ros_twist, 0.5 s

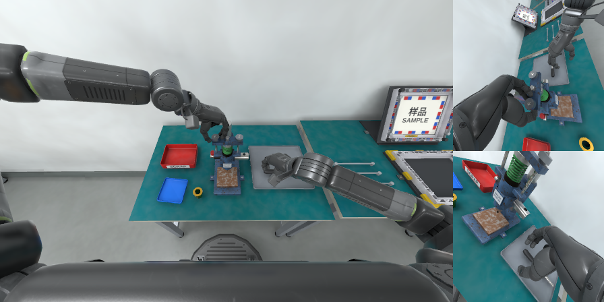R 361 -176 912, 0 0 -100, 94 35 0, 50, tips 15 14 124, 23 79 125, 6 79 125, -10 40 66, -21 39 59. L 426 37 1058, 0 0 -100, -48 87 0, 30, tips 15 -24 124, 24 -69 125, 6 -70 126, -10 -40 66, -22 -40 59. Base. Head 0 52. Camera 69 -2 1443, 61 0 -79, 0 -100 0

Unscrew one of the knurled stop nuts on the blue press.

right_twist: {linear: {x: 0.000, y: 0.001, z: 0.000}, angular: {x: 0.00, y: 0.00, z: 0.00}}
right_gripper: {position: 0.050}
right_thumb: {thumb_x: 0.000, thumb_y: 0.000, thumb_z: 0.000}
right_index: {index_x: 0.000, index_y: 0.000, index_z: 0.000}
right_middle: {middle_x: 0.000, middle_y: 0.000, middle_z: 0.000}
right_ring: {ring_x: 0.000, ring_y: 0.000, ring_z: 0.000}
right_little: {little_x: 0.000, little_y: 0.000, little_z: 0.000}
left_twist: {linear: {x: 0.003, y: 0.003, z: -0.001}, angular: {x: 0.01, y: 0.00, z: -1.53}}
left_gripper: {position: 0.030}
left_thumb: {thumb_x: 0.000, thumb_y: 0.000, thumb_z: 0.000}
left_index: {index_x: 0.000, index_y: 0.000, index_z: 0.000}
left_middle: {middle_x: 0.000, middle_y: 0.000, middle_z: 0.000}
left_ring: {ring_x: 0.000, ring_y: 0.000, ring_z: 0.000}
left_little: {little_x: 0.000, little_y: 0.000, little_z: 0.000}
cmd_vel: {linear: {x: 0.000, y: 0.000}, angular: {z: 0.000}}
head: {pan: 0.00, tilt: 0.00}
